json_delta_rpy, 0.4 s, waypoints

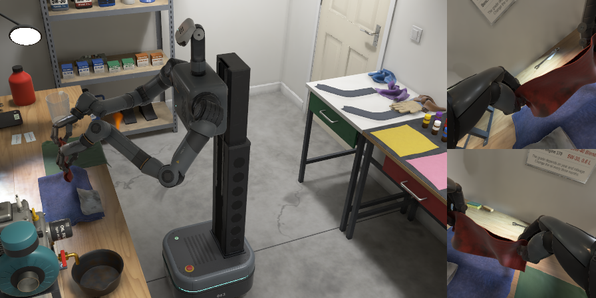R 647 -133 184, 23 38 -90, 97 0 25, 0, tips 16 45 121, 24 58 125, 6 57 123, -13 52 121. L 645 47 183, 26 1 -97, -96 -2 -26, 0, tips 15 -44 121, 24 -57 125, 6 -55 124, -13 -49 121. Base. Camera 637 1774 1366, -31 -77 -56, -93 36 2

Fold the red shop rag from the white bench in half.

{"right": {"position": {"x": -2.8, "y": 15.4, "z": -9.0}, "rotation": {"roll": 0.0, "pitch": -2.5, "yaw": 0.0}, "thumb": {"thumb_x": 5.1, "thumb_y": 26.5, "thumb_z": -14.3}, "index": {"index_x": -2.0, "index_y": -22.3, "index_z": -10.2}, "middle": {"middle_x": 0.0, "middle_y": -9.1, "middle_z": -4.2}, "ring": {"ring_x": -0.1, "ring_y": -0.1, "ring_z": 0.0}}, "left": {"position": {"x": -3.2, "y": 16.5, "z": -8.5}, "rotation": {"roll": 0.0, "pitch": -2.6, "yaw": 0.0}, "thumb": {"thumb_x": 5.9, "thumb_y": -27.0, "thumb_z": -15.0}, "index": {"index_x": -2.0, "index_y": 22.8, "index_z": -11.0}, "middle": {"middle_x": 0.0, "middle_y": 10.1, "middle_z": -5.5}}}
